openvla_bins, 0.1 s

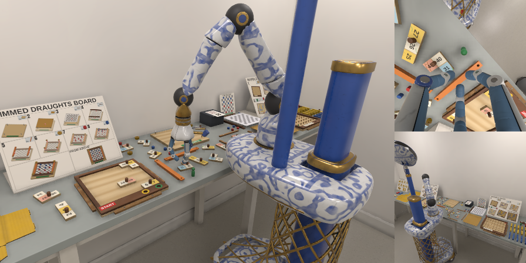R -61 108 1012, -4 93 36, -58 28 -77, 25, tips 0 -20 147, 17 10 146, -18 10 146. Base. Camera 542, 3 -93 -36

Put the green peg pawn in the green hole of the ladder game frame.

139 131 127 128 128 128 44 128 128 128 128 128 128 128 128 128 128 128 128
